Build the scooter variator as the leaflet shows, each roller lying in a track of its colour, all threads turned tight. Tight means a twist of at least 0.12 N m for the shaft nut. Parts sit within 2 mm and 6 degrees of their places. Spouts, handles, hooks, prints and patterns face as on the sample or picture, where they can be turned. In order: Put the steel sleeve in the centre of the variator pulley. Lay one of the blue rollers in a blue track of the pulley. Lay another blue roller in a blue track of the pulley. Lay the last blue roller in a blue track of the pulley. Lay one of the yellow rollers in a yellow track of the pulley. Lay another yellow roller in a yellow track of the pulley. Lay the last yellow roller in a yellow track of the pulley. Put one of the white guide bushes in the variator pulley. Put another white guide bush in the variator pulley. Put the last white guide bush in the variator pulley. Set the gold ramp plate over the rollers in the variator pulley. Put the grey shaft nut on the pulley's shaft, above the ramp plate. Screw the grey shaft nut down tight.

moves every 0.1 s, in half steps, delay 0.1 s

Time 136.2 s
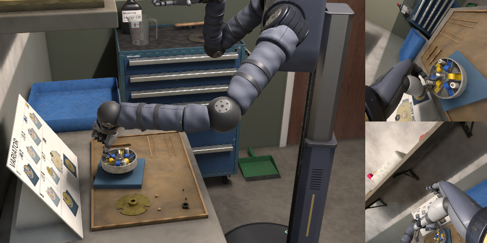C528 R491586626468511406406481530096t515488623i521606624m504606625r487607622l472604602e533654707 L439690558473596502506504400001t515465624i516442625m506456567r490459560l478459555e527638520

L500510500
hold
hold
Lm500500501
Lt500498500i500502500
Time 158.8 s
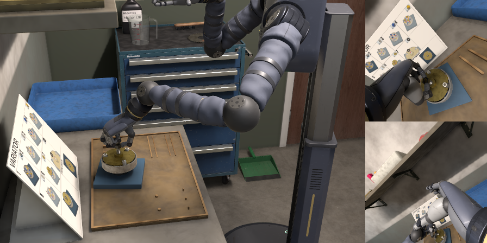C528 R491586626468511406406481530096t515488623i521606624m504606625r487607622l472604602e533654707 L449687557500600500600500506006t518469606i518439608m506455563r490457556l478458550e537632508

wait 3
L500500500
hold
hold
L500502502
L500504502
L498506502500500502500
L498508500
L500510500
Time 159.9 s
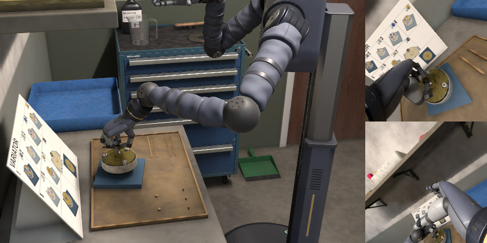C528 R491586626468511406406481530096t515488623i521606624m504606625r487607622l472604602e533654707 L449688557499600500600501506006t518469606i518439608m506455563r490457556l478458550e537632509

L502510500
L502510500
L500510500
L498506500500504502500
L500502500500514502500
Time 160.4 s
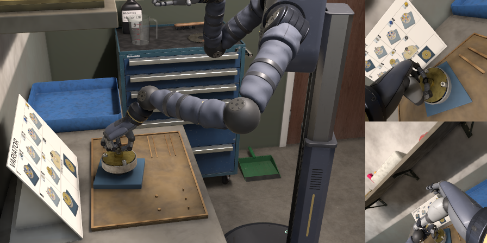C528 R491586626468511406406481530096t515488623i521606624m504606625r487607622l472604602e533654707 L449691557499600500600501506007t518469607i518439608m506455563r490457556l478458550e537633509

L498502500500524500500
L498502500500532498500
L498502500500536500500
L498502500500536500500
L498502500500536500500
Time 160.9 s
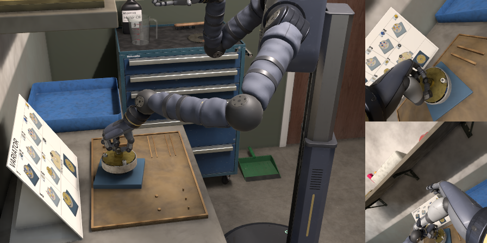C528 R491586626468511406406481530096t515488623i521606624m504606625r487607622l472604602e533654707 L449691557498600500598501480007t518469606i518439608m506455563r490457556l478458550e538630507

L498502500500538500500
L498502500500536500500
L498502500500534500500
L498502500500528500500
L498502500500522500500
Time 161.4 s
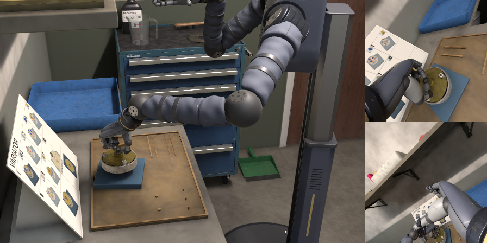C528 R491586626468511406406481530096t515488623i521606624m504606625r487607622l472604602e533654707 L448691557499600500586501449007t518469606i518439608m506455563r490457556l478458550e537627506

L498502500500516500500
hold
hold
hold
L500498500t500497499i501504499
L500494500t500499500i500501500
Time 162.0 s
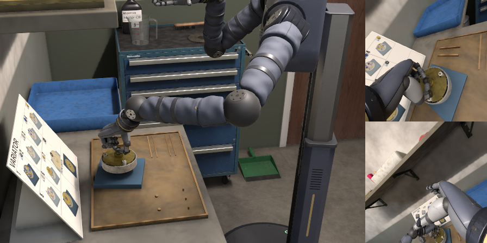C528 R491586626468511406406481530096t515488623i521606624m504606625r487607622l472604602e533654707 L448691558499600501581502441007t518469606i518439608m506455563r490457556l478458550e537627506

L500486500t500502500i500499500
L500476500t500504501i500497500
L504468499t500504500i500496499
L511470496t499509499i499490499m500501504r500502504l500502503
L522482490t497513503i497483504m500502507l500501503
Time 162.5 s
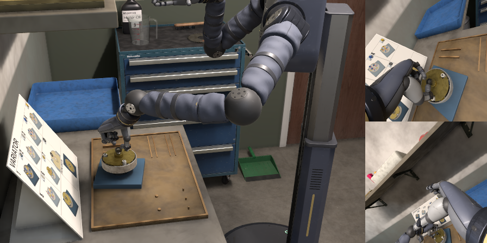C528 R491586626468511406406481530096t515488623i521606624m504606625r487607622l472604602e533654707 L449685557498600501581502441013t518473607i518435608m506455563r490457556l478458551e537625505

L527496485498500498500t497516511i497478515m500502507r500502507l501502506
L521510486t498516517i499485516m500500506r500500504l501501503
L512516492t500512513m500499505r500500504l500500502
L506516499t500505505i500498503l500500502
L502510500t500501501m500500502r500500502
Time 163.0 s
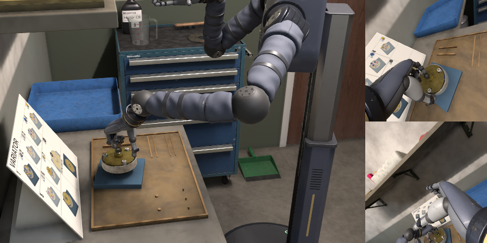C528 R491586626468511406406481530096t515488623i521606624m504606625r487607622l472604602e533654707 L454686554499600500581500441047t516496624i515411625m506456573r490459563l478460556e541622502

Lt501501500r500500502
Lr500501501l500500502
Lt499501500r500501501
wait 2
L502500500l501501500
L506500499500502498500
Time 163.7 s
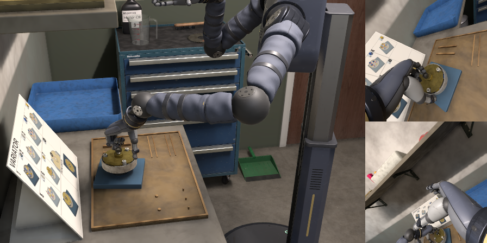C528 R491586626468511406406481530096t515488623i521606624m504606625r487607622l472604602e533654707 L454687554499600500581500441048t515497624i515410625m506456574r490460566l478460559e541622502

L511500498
L513498498
L513498498
L513500498i501503501
L515500499
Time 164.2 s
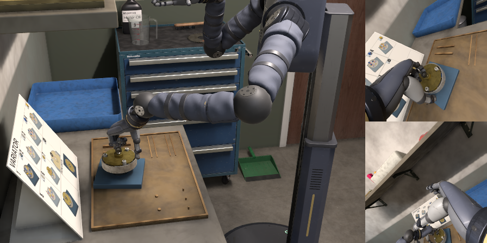C528 R491586626468511406406481530096t515488623i521606624m504606625r487607622l472604602e533654707 L456687554500600500580500440050t515497624i514406625m506456574r490460566l479461559e543621501

L515500499i501506501
L513500495i500507501
L512500492i499508501
L508500489
L507500487i498506500
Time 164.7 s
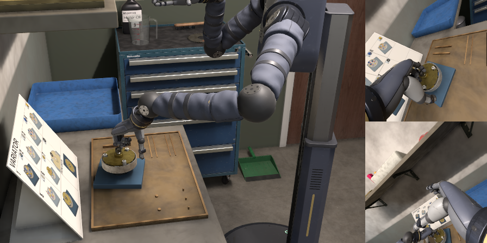C528 R491586626468511406406481530096t515488623i521606624m504606625r487607622l472604602e533654707 L460687554500600500580500440049t515497624i516408626m506456574r490460566l479461559e545620500

L505500485
L501500484
L497500487i498499499
L496500489i499497499
L494500491i499496499
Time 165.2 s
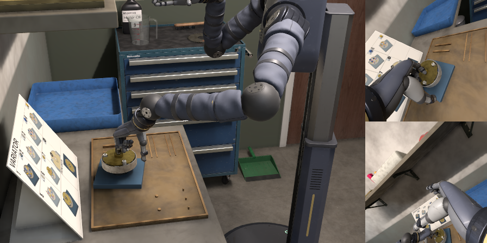C528 R491586626468511406406481530096t515488623i521606624m504606625r487607622l472604602e533654707 L461687551500600500580500440046t515497624i515415626m506456574r490460566l479461559e546618498

L491500492i500495500
L491500494i500494500
L488500498i500494500
L488500500i500494500
L487498503i500493499
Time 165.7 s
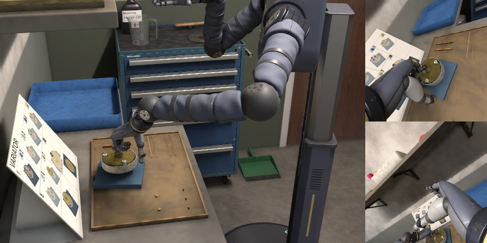C528 R491586626468511406406481530096t515488623i521606624m504606625r487607622l472604602e533654707 L459687548500600500580500440047t515497624i515414625m506456574r490460566l479461559e546619499

L488500508i500492499
L490500510i501492499e487500505
L491500514
L493500515i502494500
L497500516
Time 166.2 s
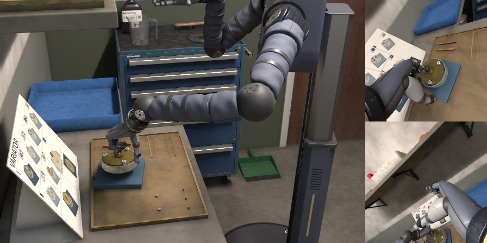C528 R491586626468511406406481530096t515488623i521606624m504606625r487607622l472604602e533654707 L456687549500600500581500441049t515497624i513408625m506456574r490460566l479461559e543619500

L501500515i502499500
L503500513i502502500
L503500513i502503500
L506500511i501504501
L509500508i501505501
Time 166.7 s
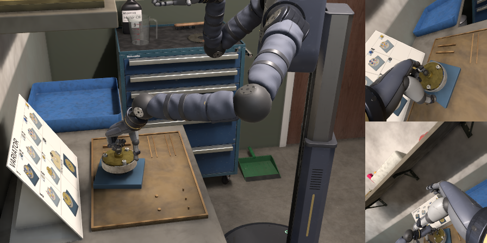C528 R491586626468511406406481530096t515488623i521606624m504606625r487607622l472604602e533654707 L455687553500600500580500440051t515497624i516404624m506456574r490460566l479461559e542620501

L511500506i500506501
L513500505i500506501
L514500501i500507501
L513500497
L512500492i499507500
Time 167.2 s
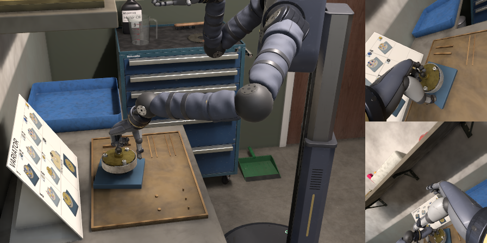C528 R491586626468511406406481530096t515488623i521606624m504606625r487607622l472604602e533654707 L458687555500600500580500440050t515497624i516407625m506456574r490460566l479461559e543620500

L510500490i499506500
L507500487
L505500487i498503500
L503500486i498501500
L501500486i498499500
